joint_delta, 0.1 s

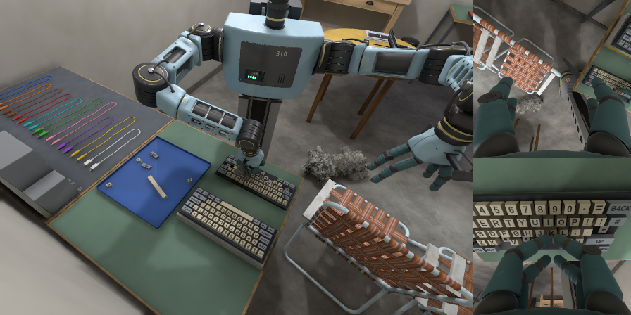R joints 88 23 -106 106 -82 71 13, 340 -7 53, -24 10 -97, -39 -92 0, 3, tips 19 -9 131, 19 10 131, -19 10 131, -19 -10 131. L joints 120 58 -103 86 -75 103 -62, 496 341 298, 0 0 -100, 0 -100 0, 112, tips 19 66 131, 19 -66 131, -19 -66 131, -19 66 131. Torso joints 699. Base. Camera 834 -35 688, -64 -4 -77, -13 99 6

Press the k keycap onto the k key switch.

R496498497498495496500497t500505500i500495500m500495500r500505500 B500500500
